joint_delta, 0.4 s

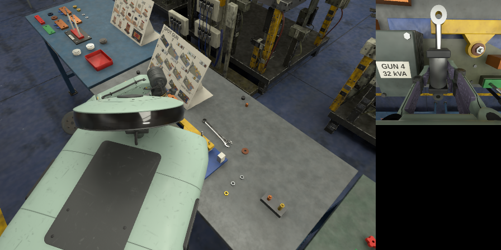R joints -86 99 57 134 -120 -106 158, 500 88 117, 0 -1 -100, -54 -84 1, 37. Torso joints 613. Base. Camera -181 -233 1005, 59 17 -79, 28 -96 0

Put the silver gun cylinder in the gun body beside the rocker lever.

R489488512511515500508489 B500500500
